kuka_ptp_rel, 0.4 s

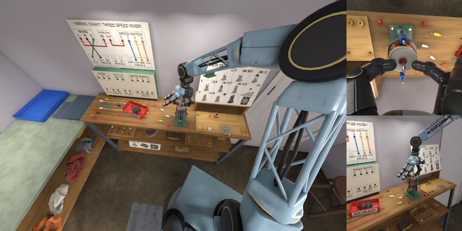R joints -18 32 37 104 -20 50 -51, 507 480 180, -3 6 -100, -41 91 7, 31, tips 0 -28 158, 30 121 160, 0 26 160, -30 122 160. Torso joints 531. Camera 14 242 807, 50 31 -81, 53 -85 0

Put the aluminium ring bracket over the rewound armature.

PTP_REL {A1 1.03, A2 -2.13, A3 1.26, A4 -1.31, A5 1.69, A6 3.19, A7 -1.20}
GRIP(30.9)
SET_index({index_x 0.0, index_y 0.2, index_z -0.2})
